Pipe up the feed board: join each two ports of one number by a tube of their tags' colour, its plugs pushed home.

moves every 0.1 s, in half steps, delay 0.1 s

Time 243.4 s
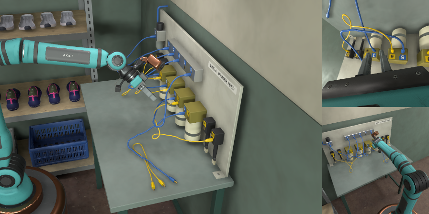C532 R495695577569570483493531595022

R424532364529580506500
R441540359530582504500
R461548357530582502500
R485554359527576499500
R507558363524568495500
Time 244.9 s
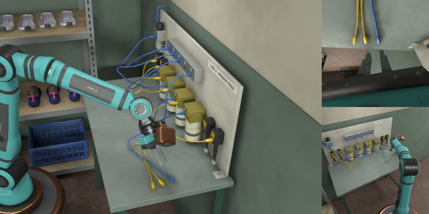C532 R509727509539582459572500569022

R521524494
hold
hold
hold
hold
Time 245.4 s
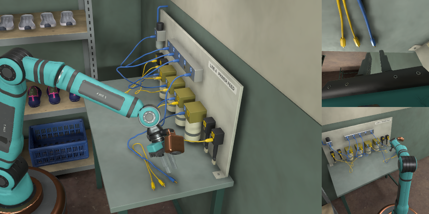C532 R515733507540582459572500569022

hold
hold
R497496503
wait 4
R499516498498500499500
R501534496
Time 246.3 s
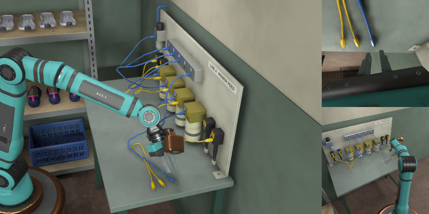C532 R515733508540582459572500569022

R502550493
R502548493
R501540496
R498528501
R498512501
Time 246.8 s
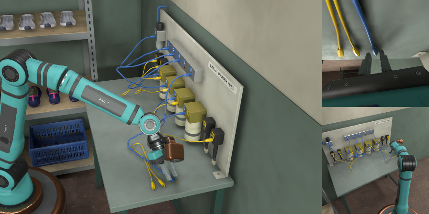C532 R516742506540581458572500569022

hold
hold
R498498501500500500478
hold
hold
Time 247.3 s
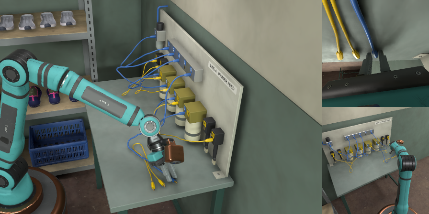C532 R516744506540581458572500569012

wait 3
R497482503
R495462505
R487424512
R477394523499498498500
R467372537499492498500
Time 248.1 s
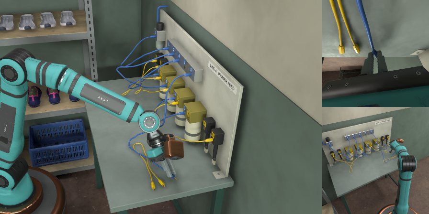C532 R515737507540581458572500569011

R458364549500486500500
R455366561500480500500
R451370570500476500500
R452374578500474500500
R451376585500472500500
